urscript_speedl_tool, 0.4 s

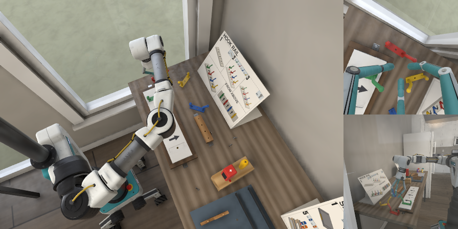R -162 1035 746, 15 96 26, 93 -22 29, 34, tips 0 -23 199, 20 12 200, -20 12 200. Base. Camera 1176, -8 90 42, 100 9 0

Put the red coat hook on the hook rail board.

speedl(in_tool([0.056, 0.030, 0.104, -0.08, 0.04, 0.07]), a=5)
rq_move(206)
set_thumb([0.000, 0.000, 0.000])
set_index([0.000, 0.000, 0.000])
set_middle([0.000, 0.000, 0.000])
set_base([0.000, 0.000, 0.000])
